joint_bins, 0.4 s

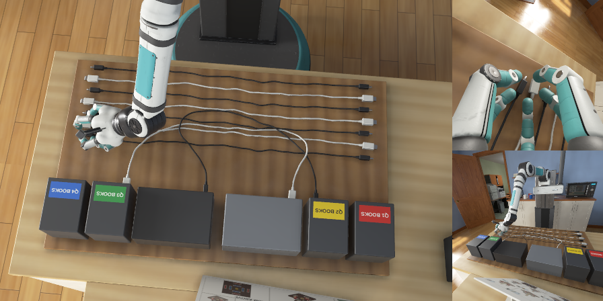R joints 18 77 72 108 -49 67, 598 -364 58, -10 -72 -69, -91 34 -23, 38, tips 0 -27 146, 25 -8 147, 16 22 147, -16 22 147, -26 -8 147. Torso joints 852. Base. Camera 1075 31 1412, -31 -2 -95, -7 100 0

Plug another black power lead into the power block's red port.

130 138 117 128 129 127 62 128 128 128 128 128 128 128 128 128 128 128 128 128 128 128 128 128 128 128
